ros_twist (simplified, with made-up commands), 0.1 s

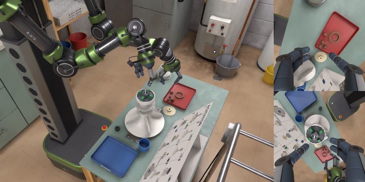R 545 1 1060, -2 0 -100, -84 54 1, 56, tips 0 -37 145, 12 36 146, -12 36 146. L 613 215 886, -1 0 -100, 96 28 -1, 51, tips 0 34 146, 12 -33 146, -12 -33 146. Base. Camera 814 -680 1722, -29 64 -71, 91 41 0

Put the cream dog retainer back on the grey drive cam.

right_twist: {linear: {x: -0.125, y: -0.144, z: -0.154}, angular: {x: -0.01, y: 0.00, z: -0.05}}
right_gripper: {position: 0.055}
right_thumb: {thumb_x: 0.000, thumb_y: 0.000, thumb_z: 0.000}
right_index: {index_x: 0.000, index_y: 0.000, index_z: 0.000}
right_middle: {middle_x: 0.000, middle_y: 0.000, middle_z: 0.000}
left_twist: {linear: {x: 0.088, y: -0.164, z: -0.177}, angular: {x: 0.02, y: 0.01, z: -0.47}}
left_gripper: {position: 0.051}
left_thumb: {thumb_x: 0.000, thumb_y: 0.000, thumb_z: 0.000}
left_index: {index_x: 0.000, index_y: 0.000, index_z: 0.000}
left_middle: {middle_x: 0.000, middle_y: 0.000, middle_z: 0.000}
cmd_vel: {linear: {x: 0.000, y: 0.000}, angular: {z: 0.00}}
